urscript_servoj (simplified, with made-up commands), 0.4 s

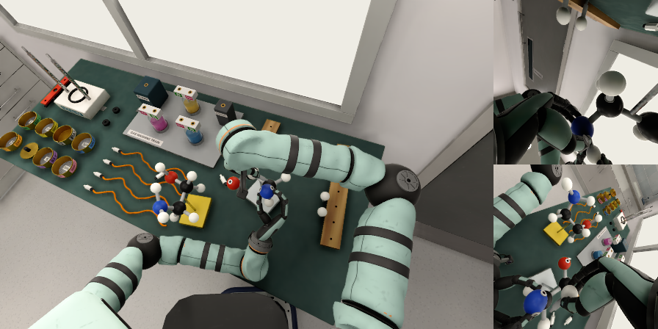R joints 81 46 -52 112 117 -118 51, 438 -94 248, 3 -44 -90, 46 80 -38, 19, tips 13 21 105, 17 52 106, 3 53 105. L joints 57 6 -94 88 -49 -100 44, 403 -133 185, 82 20 54, -8 97 -24, 30, tips 13 -18 104, 18 -60 105, 3 -60 106. Torso joints 290. Base. Camera 148 -155 850, 46 10 -88, -2 -99 -13
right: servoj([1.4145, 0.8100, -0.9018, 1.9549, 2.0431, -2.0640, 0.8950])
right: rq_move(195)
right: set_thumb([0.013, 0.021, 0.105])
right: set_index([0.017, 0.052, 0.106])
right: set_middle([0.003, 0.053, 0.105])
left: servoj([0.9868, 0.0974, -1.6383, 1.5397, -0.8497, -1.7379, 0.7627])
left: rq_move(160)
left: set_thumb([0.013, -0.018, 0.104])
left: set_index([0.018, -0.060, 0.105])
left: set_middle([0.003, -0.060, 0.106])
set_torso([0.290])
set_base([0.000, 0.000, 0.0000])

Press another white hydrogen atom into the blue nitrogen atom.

right: servoj([1.5160, 0.6677, -1.0429, 1.8482, 2.1252, -2.1309, 0.9235])
right: rq_move(241)
right: set_thumb([0.015, 0.038, 0.100])
right: set_index([0.017, 0.041, 0.102])
right: set_middle([0.003, 0.049, 0.103])
left: servoj([0.9866, 0.0961, -1.6389, 1.5391, -0.8496, -1.7379, 0.7621])
left: rq_move(206)
left: set_thumb([0.014, -0.033, 0.100])
left: set_index([0.017, -0.050, 0.103])
left: set_middle([0.003, -0.055, 0.104])
set_base([0.000, 0.000, -0.0003])
